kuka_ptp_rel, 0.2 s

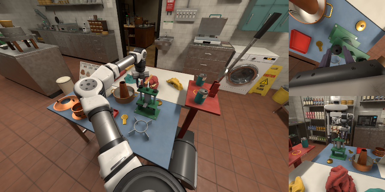R joints -48 106 91 73 74 94 -51, 838 110 267, 0 0 -100, 43 -90 0, 37. Torso joints 595. Base. Head 7 41. Camera 254 11 675, 75 9 -66, 12 -99 0

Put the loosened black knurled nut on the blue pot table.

PTP_REL {A1 0.07, A2 -1.20, A3 -1.55, A4 -0.19, A5 1.43, A6 1.19, A7 25.54}
